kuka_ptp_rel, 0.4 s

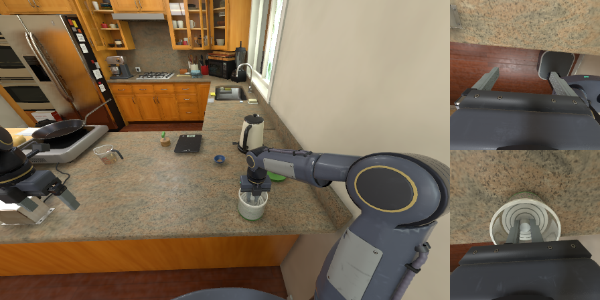R joints -24 25 -8 101 -18 61 27, 436 -128 987, 0 0 -100, 0 -100 0, 20. L joints 23 0 -8 81 -17 89 -33, 322 485 1142, 0 0 -100, 0 -100 0, 110. Torso joints 501. Base. Head -2 37. Camera 59 -2 1530, 80 -3 -60, -3 -100 0

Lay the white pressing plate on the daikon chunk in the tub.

R: PTP_REL {A1 0.18, A2 0.44, A3 -0.08, A4 0.31, A5 -0.09, A6 -0.71, A7 0.00}
R: GRIP(37.5)
